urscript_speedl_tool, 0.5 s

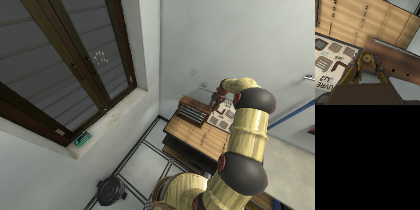R 481 749 576, -1 100 1, -98 -1 19, 23. Base. Camera 1058, 0 77 64, 100 0 0

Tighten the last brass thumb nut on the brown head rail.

speedl(in_tool([0.000, 0.000, -0.001, 0.00, 0.01, -0.35]), a=5)
rq_move(182)
set_base([0.000, 0.000, 0.000])
